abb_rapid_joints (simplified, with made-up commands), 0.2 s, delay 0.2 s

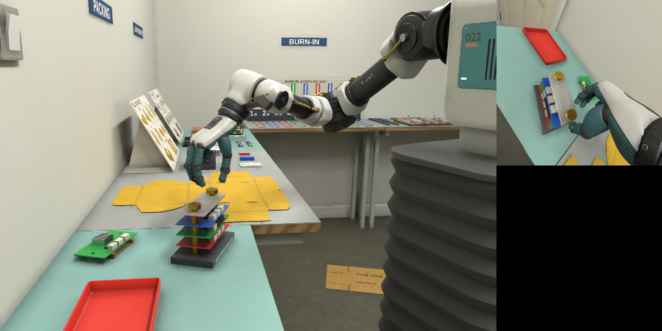R joints -4 57 125 44 -70 25, 431 -366 949, 0 0 -100, 100 10 0, 38, tips 15 21 125, 24 73 126, 6 74 125, -10 40 66, -21 39 60. Torso joints 364. Base. Camera 757 500 1190, -42 -88 -22, -90 43 0
MoveAbsJ [-3.7,57.0,125.0,44.1,-70.0,25.1], v10, fine, tool0;
g_MoveTo 37.6;
Set_thumb [14.9,20.6,124.6];
Set_index [23.5,72.9,125.5];
Set_middle [6.3,73.5,125.4];
Set_ring [-9.9,40.2,66.4];
Set_little [-21.0,39.0,60.0];
Set_torso [364.5];
Set_base [0.0,0.0,0.0];

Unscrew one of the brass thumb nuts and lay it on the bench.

MoveAbsJ [-4.5,53.0,123.6,41.1,-69.9,22.9], v80, fine, tool0;
g_MoveTo 37.4;
Set_thumb [15.2,20.6,124.5];
Set_index [23.7,72.7,125.7];
Set_middle [6.0,73.8,124.9];
Set_ring [-9.8,40.3,66.8];
Set_little [-20.7,39.1,60.0];
Set_base [0.0,-0.2,0.0];
